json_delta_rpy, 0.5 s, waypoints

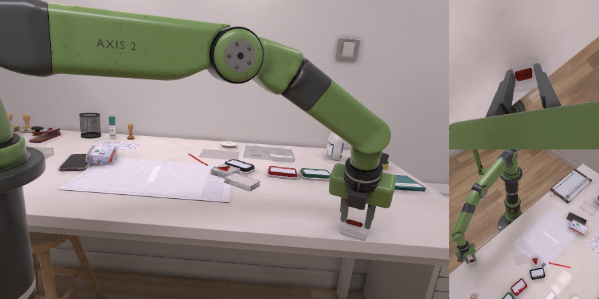R 615 -232 22, 42 13 -90, 29 -96 0, 37. Camera -2 -465 332, 66 71 -27, 74 -67 6

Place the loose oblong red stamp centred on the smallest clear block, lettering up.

{"arm": {"position": {"x": -21.3, "y": 8.3, "z": 75.0}, "rotation": {"roll": -0.1, "pitch": 0.0, "yaw": 0.0}, "grip": 0.68}}
